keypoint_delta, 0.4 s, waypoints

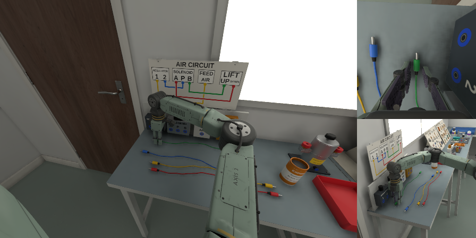R -110 498 540, -7 100 1, 19 0 98, 26. Base. Camera 517, 0 55 83, 100 0 0

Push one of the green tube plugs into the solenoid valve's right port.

R501503499504500526494500475 B500500500
